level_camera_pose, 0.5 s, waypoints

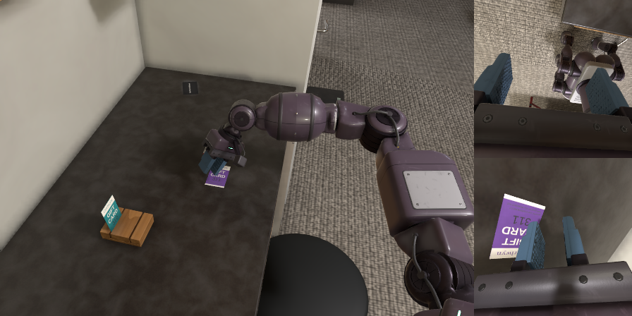R -52 723 745, -49 83 -27, -73 -56 -39, 26. L -18 667 -167, 0 100 0, 21 0 98, 94. Camera 770, 2 68 74, 100 -3 0
R487681436451583473427444461026 L496667208500600500521500598094

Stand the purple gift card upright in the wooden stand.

R486683438
